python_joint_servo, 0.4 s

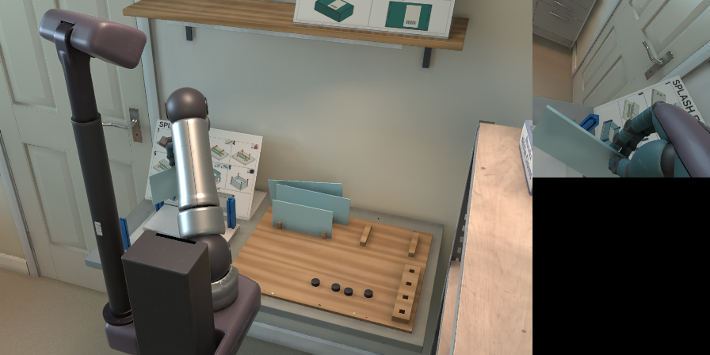R joints -32 45 -7 78 -128 -31 110, 595 367 242, 4 5 -100, 51 86 6, 0, tips 15 41 124, 23 54 125, 7 55 125, -10 43 56, -22 42 51. Torso joints 787. Base. Camera -816 -474 1202, 80 30 -53, 35 -94 -1
arm.servo_j([-0.554, 0.780, -0.116, 1.361, -2.241, -0.536, 1.920])
arm.gripper.move(0.000)
arm.move_thumb(0.015, 0.041, 0.124)
arm.move_index(0.023, 0.054, 0.125)
arm.move_middle(0.007, 0.055, 0.125)
arm.move_ring(-0.010, 0.043, 0.056)
arm.move_little(-0.022, 0.042, 0.051)
torso.move(0.787)
base.move(0.000, 0.000, 0.000)

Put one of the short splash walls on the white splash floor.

arm.servo_j([-0.597, 0.828, -0.011, 1.223, -2.326, -0.764, 1.757])
arm.move_thumb(0.016, 0.054, 0.119)
arm.move_index(0.022, 0.047, 0.123)
arm.move_middle(0.006, 0.049, 0.122)
arm.move_little(-0.021, 0.041, 0.051)
